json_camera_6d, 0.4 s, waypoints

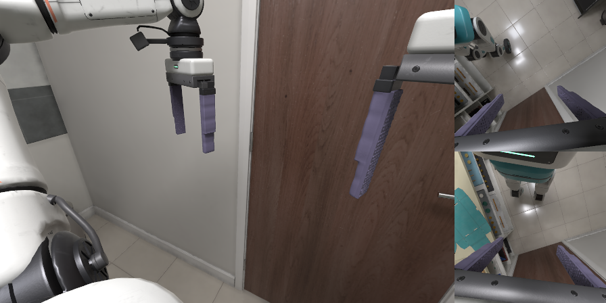R 198 64 184, 0 91 42, -59 -34 73, 128. L -80 -34 468, 0 90 43, -59 -34 73, 128. Base. Head 54 25. Camera 1382, 0 -91 -43
{"right": {"position": [0.198, 0.064, 0.184], "rotation": [-0.808, 0.250, -0.534, -0.589, -0.343, 0.731], "gripper": 0.128}, "left": {"position": [-0.080, -0.034, 0.468], "rotation": [-0.808, 0.251, -0.533, -0.589, -0.345, 0.731], "gripper": 0.128}, "base": [0.000, 0.000, 0.000], "head": [0.941, 0.439]}

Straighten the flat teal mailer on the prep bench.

{"right": {"position": [0.197, 0.063, 0.183], "rotation": [-0.808, 0.251, -0.533, -0.589, -0.343, 0.731], "gripper": 0.128}, "left": {"position": [-0.081, -0.034, 0.467], "rotation": [-0.808, 0.252, -0.532, -0.589, -0.345, 0.731], "gripper": 0.128}, "base": [0.078, 0.000, -0.002], "head": [0.941, 0.439]}
